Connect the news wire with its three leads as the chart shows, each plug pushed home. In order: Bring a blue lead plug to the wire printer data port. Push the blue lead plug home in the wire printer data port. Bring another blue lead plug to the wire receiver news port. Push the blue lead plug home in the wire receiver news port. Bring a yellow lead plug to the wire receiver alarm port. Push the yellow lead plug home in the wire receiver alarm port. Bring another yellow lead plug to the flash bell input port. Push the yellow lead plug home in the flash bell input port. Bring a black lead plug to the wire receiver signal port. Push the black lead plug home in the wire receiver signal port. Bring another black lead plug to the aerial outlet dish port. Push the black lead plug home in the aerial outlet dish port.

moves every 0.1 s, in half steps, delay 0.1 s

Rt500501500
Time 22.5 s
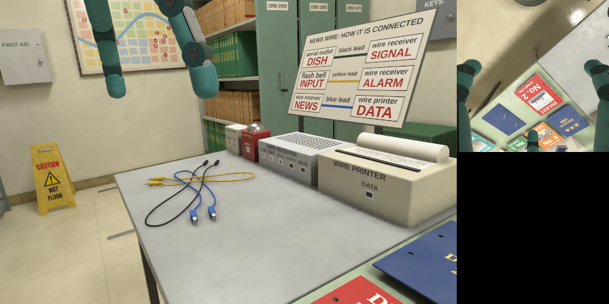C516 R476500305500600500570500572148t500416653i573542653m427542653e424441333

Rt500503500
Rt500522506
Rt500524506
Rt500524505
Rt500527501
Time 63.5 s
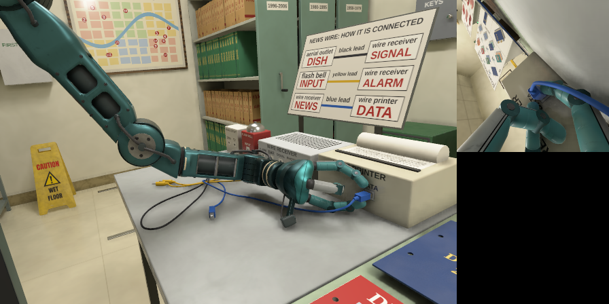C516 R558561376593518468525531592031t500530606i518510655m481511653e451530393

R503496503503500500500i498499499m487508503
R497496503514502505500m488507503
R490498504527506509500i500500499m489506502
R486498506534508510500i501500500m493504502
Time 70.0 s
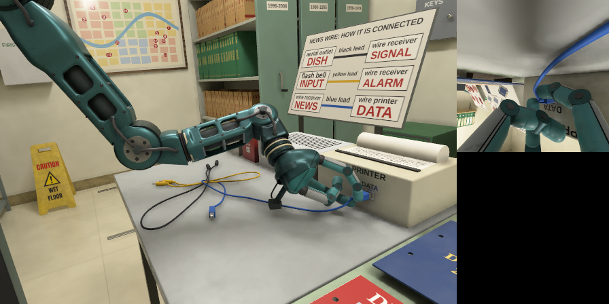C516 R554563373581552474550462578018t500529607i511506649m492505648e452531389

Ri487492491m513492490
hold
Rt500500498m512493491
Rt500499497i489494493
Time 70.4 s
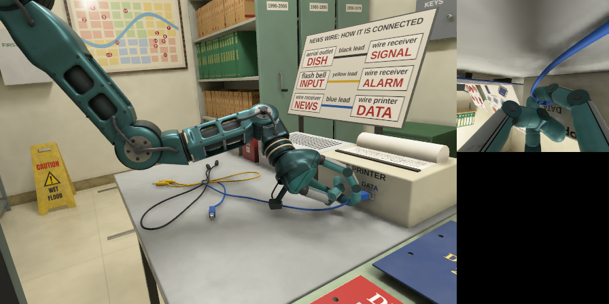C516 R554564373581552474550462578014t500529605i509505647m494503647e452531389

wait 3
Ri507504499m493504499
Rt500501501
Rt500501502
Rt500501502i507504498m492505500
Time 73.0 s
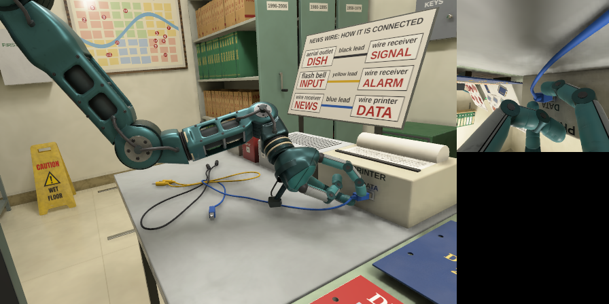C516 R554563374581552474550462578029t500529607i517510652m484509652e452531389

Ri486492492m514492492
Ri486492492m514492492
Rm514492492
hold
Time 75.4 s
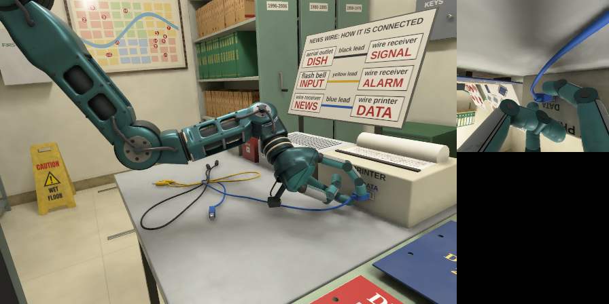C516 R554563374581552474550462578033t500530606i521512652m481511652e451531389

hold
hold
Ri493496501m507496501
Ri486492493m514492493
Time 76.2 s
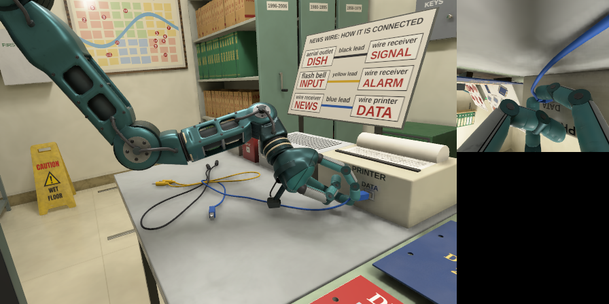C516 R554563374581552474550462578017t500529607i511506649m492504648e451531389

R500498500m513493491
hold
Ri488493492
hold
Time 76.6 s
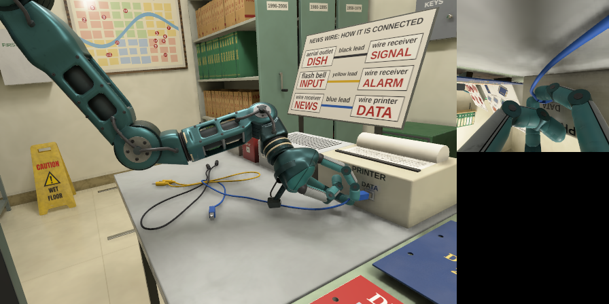C516 R554563374581552473550462578016t500529607i510506648m493504647e451531389

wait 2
R503502497
R507504496
R511504497
R516502501
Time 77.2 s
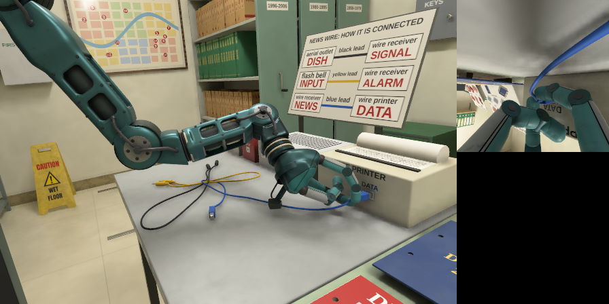C516 R554564373581552473550462578016t500529606i510506647m493504647e452531389

R518500504
R521496509
R524496512
R527494515t500500497
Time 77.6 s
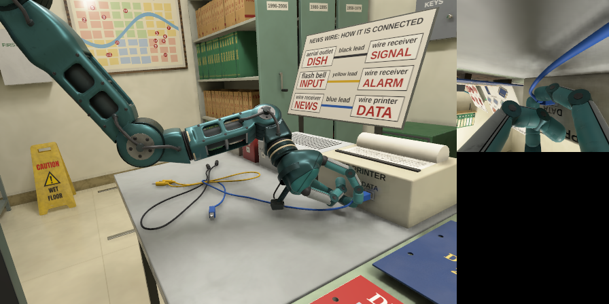C516 R555564373581553473550463578015t500529607i510506647m494504647e454530389

R532494516t500499497i490494494
R530494518i489494493
R530494520
hold
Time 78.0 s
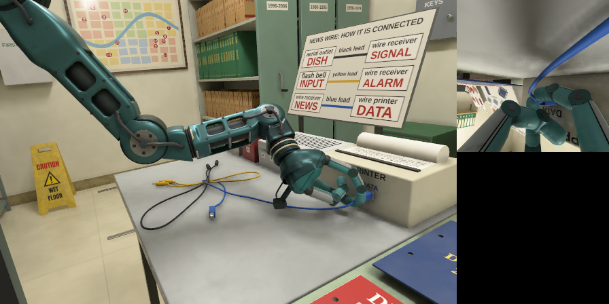C516 R557564373580553472551463578014t500529604i509505646m494504647e456528390

hold
Rt500501501
Rt500501502
Rt500501502
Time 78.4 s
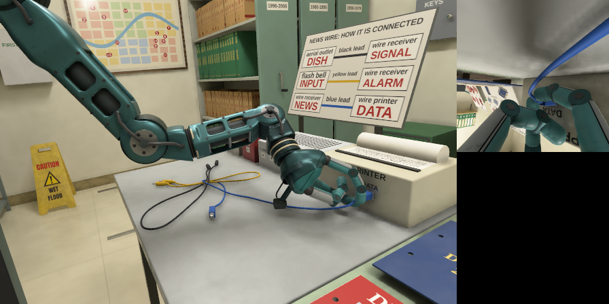C516 R557564373580553472551463578015t500529604i509505646m494504646e456528390

R527494521
R519494515t500499498
R509494508
R500496503
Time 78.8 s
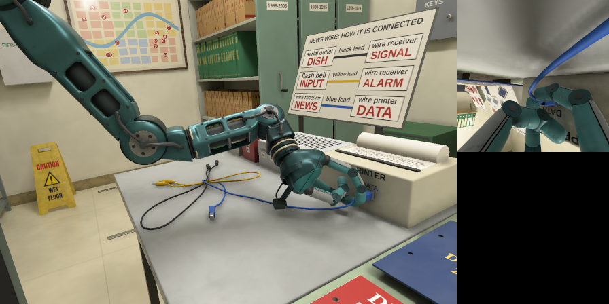C516 R557564373581553473550463578015t500529604i509505646m494504647e455529389

R493496499
R491498497
R494498497
Rt500501501
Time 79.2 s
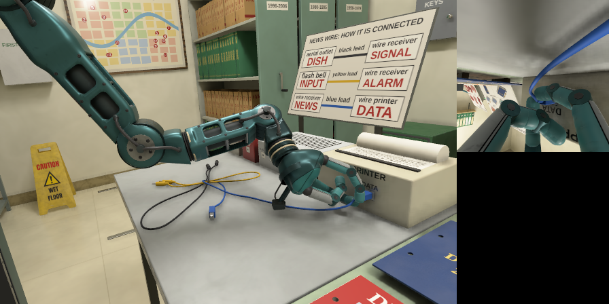C516 R556564373582552474549462578015t500528603i510506647m493504647e453530389

R496500496t500501502i488493492
Ri504502499m495503501
Ri507504499m493504499
R494500497t500499498
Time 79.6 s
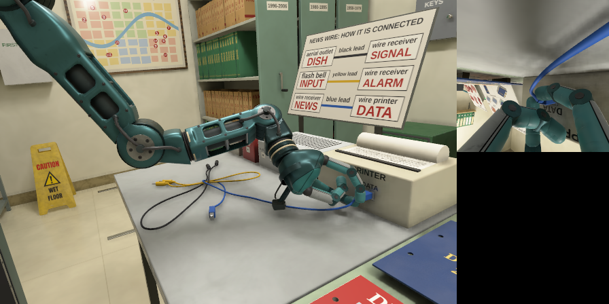C516 R556564373581552474549462578020t500529605i514508647m491505647e453530389

Ri507504499m492505501
R499500501i509505502m496502504
R500500503i506503504m501499502
Ri501500503m504498502
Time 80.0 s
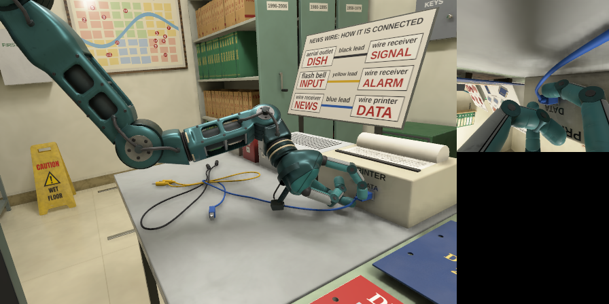C516 R555564372581552474550462578031t500528603i521512647m484509649e453530389

Rt500501501i498499503m502499502
Ri499500503m500500503
Rt500501502
Rt500500502
Rt500500502
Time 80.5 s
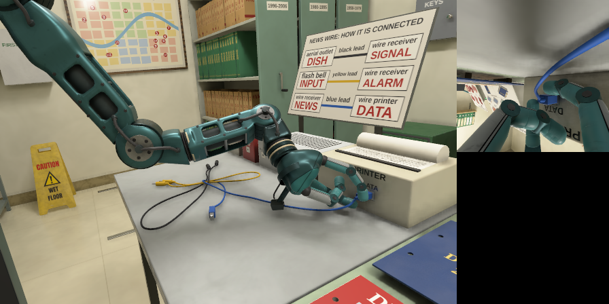C516 R555564373581552474550462578031t500529606i522513652m486508652e453530389

hold
R499498501
R489492506
R478484512
R476480513
R480484512
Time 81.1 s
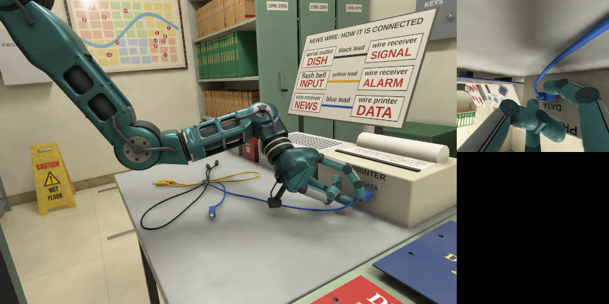C516 R553562374581552474550462578030t500529607i522513652m486508652e451531389

R489492506
hold
hold
hold
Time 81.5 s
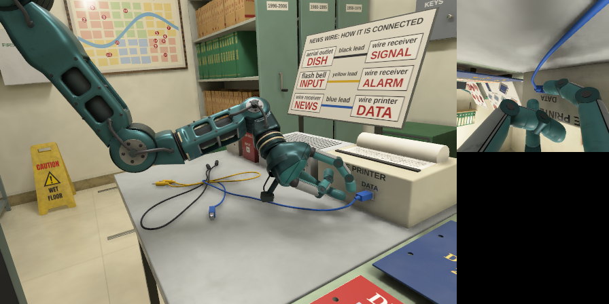C516 R551560375581552474550462578031t500529606i522513652m486508652e449532389

R500498500
R500490500e500490500
R500476500e500476500
R500460500e500462500
R500448500e500456500
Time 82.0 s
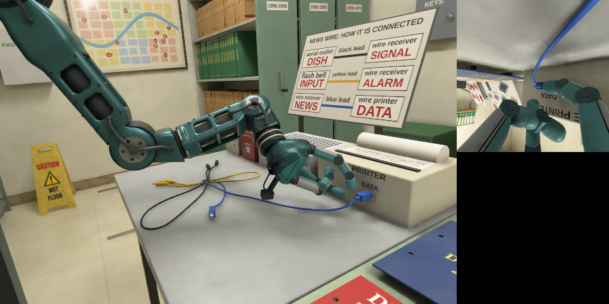C516 R551557375581552474550462578030t500529606i522513652m486508652e449528389

R500446500e501454501
R500450500e501456501
R500456500e500458500
R500460500e500458500
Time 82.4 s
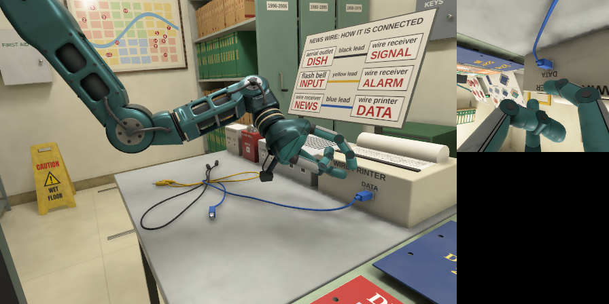C516 R551546375581552474550462578030t500529607i522513652m486508652e449519389

R500458500e500456500
R500458500e500456500
R500460500e500458500
R500472500e497460500
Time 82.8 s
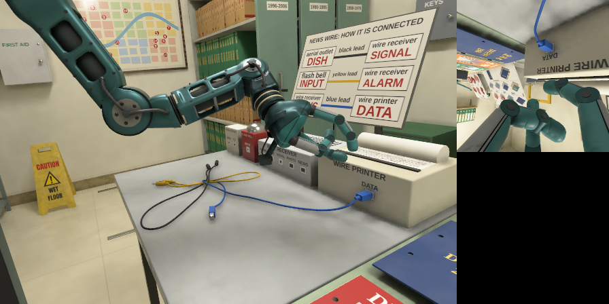C516 R551538375581552474550462578031t500529606i522513652m486508652e449512389

hold
hold
hold
hold
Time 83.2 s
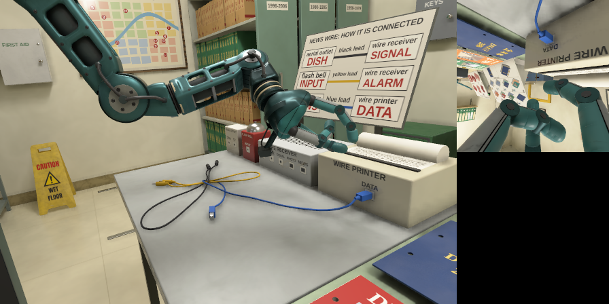C516 R551535375581552473550462578030t500529607i522513652m486508652e449507389

hold
R478508509515512490500
R454518520532526478500
R438526524542534474500
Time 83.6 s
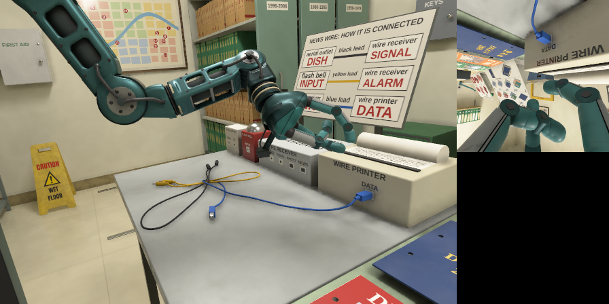C516 R548536376582550473552455572031t500529606i522513652m486508652e448508389

R438524524542536474500
R435526521542536476500
R433528521542538479500
R430530519541542483500
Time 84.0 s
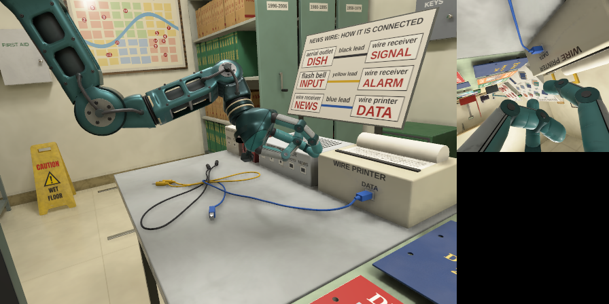C516 R535541381583544465556428541030t500529607i522513652m486508652e436512388

R427530519541544486500
R423530517538546489500
R420530518538548492500
R416532516537548496500
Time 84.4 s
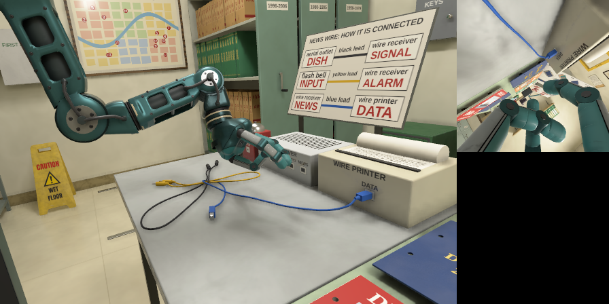C516 R519548385574548453555416501031t500529606i522513652m486508652e427514387

R413532516535550498500
R408532518533552501500
R407532516531552505500
R410530516527550509500
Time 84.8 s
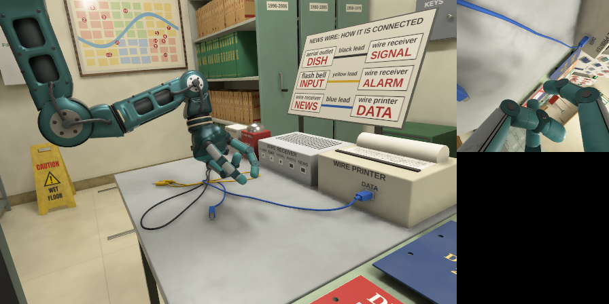C516 R498555388553562442546422458030t500529606i522513652m486508652e418516384

R415526513523546511500
R432520510517536511500
R451514508512526508500
R473508505506514506500
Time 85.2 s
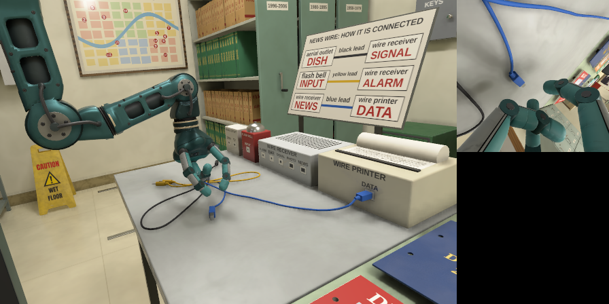C516 R483560391532572439537431438030t500529607i522513652m486508652e415516382

hold
hold
hold
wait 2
R504512501501514499500
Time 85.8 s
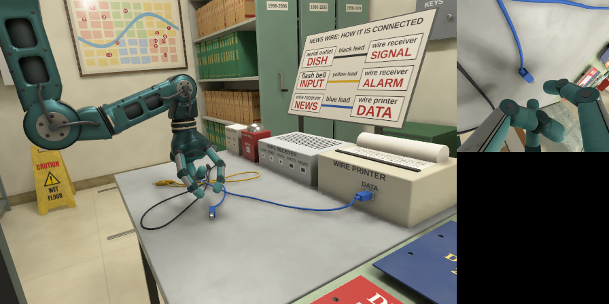C516 R482560391530573439536432436030t500529606i522513652m486508652e414516382

R510526504501528499500
R510534504500534500500
R510534504500528500500
R506532503501516499500
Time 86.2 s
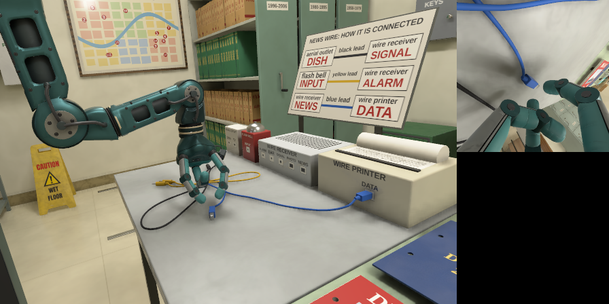C516 R483565391521573435526432431030t500529606i522513652m486508652e418516384

R501528501501506499500
R499518499
hold
hold
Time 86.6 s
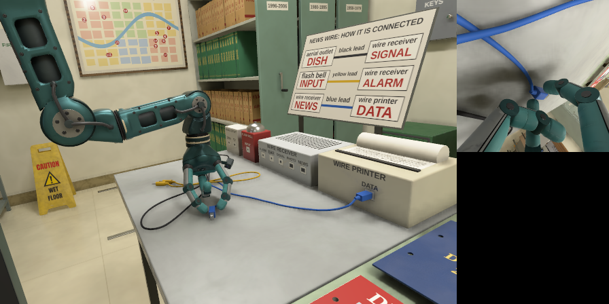C516 R483570391516573434520432429030t500529607i522513652m486508652e420515385

hold
Ri492496500m509495498
hold
Ri493496500m508495498
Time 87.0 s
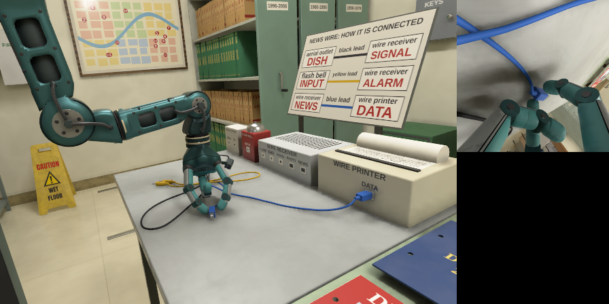C516 R483570391516574434520432429029t500529606i521512652m488507652e420515385

Ri494497499m507496497
Ri491495498m511494495
Ri490494497m512493494
Ri489494497m512493493
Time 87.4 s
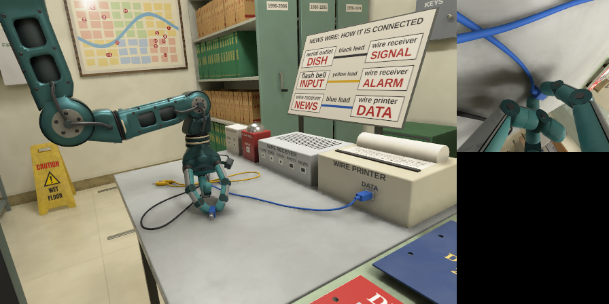C516 R483570391516573434520432429022t500529607i517510654m493504652e420515385

R500502500i487493495m514492491
Ri485492493
hold
hold
R503480500499498501500
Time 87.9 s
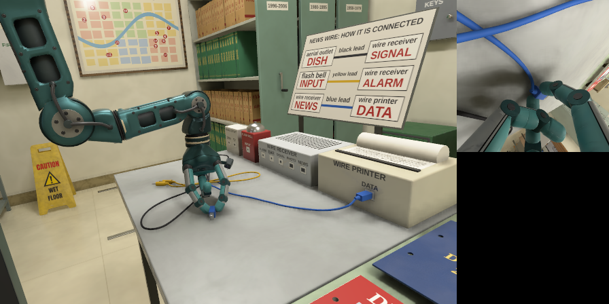C516 R483570391516573434520432429021t500529607i517510654m493504652e420515385

R506458497493492502500
R514454494483478500500
R518466490470464502500
R521472490463456504500
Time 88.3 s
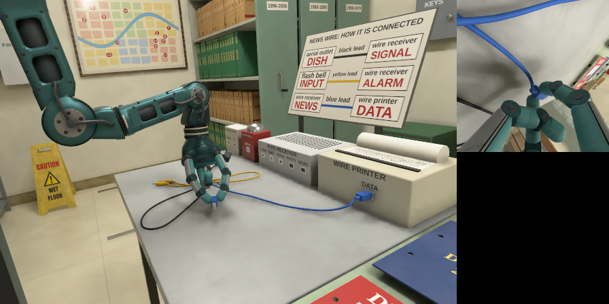C516 R485563390523568431528427437021t500529606i517510654m493504652e420515385

R522474491460454504500
R524476492462454505500
R524476492462456508500
R521476495462456511500
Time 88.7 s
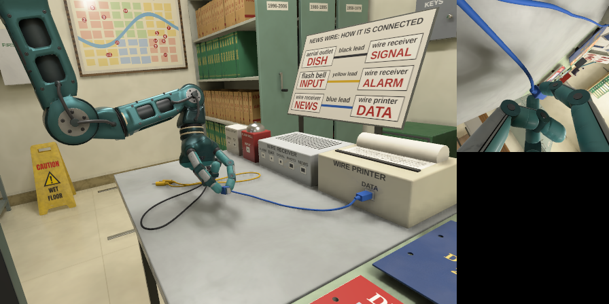C516 R490557388545550426545416471021t500529606i517510654m493504652e420515386

R520478497462458511500
R518482498462460514500
R520484500461460515500
R518486501459460517500
